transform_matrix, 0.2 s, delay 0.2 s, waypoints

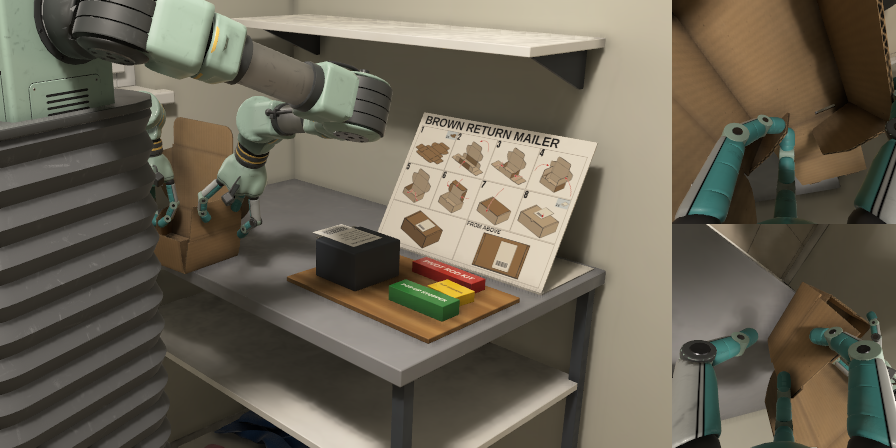R 484 -24 111, 14 47 -87, 15 86 49, 67, tips 0 -42 146, 36 20 146, -36 21 147. L 543 214 45, 3 -6 -100, -99 14 -3, 67, tips 0 109 129, 7 -3 144, -7 0 142. Base. Camera -701 -956 592, 82 48 -31, 51 -86 1
right matrix: -0.979 0.147 0.143 0.484 0.198 0.860 0.471 -0.024 -0.054 0.489 -0.870 0.111; gripper: 0.067; thumb: 0.000 -0.042 0.146; index: 0.036 0.020 0.146; middle: -0.036 0.021 0.147
left matrix: -0.146 -0.989 0.026 0.543 -0.988 0.145 -0.057 0.214 0.053 -0.034 -0.998 0.045; gripper: 0.067; thumb: 0.000 0.109 0.129; index: 0.007 -0.003 0.144; middle: -0.007 0.000 0.142
base: 0.000 0.000 0.000

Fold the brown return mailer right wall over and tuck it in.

right matrix: -0.981 0.140 0.137 0.492 0.193 0.807 0.558 0.019 -0.033 0.574 -0.818 0.090; gripper: 0.068; index: 0.036 0.021 0.146
left matrix: -0.144 -0.989 0.026 0.543 -0.988 0.142 -0.060 0.214 0.055 -0.034 -0.998 0.043; gripper: 0.049; thumb: 0.000 0.103 0.135; index: -0.001 0.001 0.139; middle: 0.003 0.001 0.137
base: 0.000 0.001 0.000
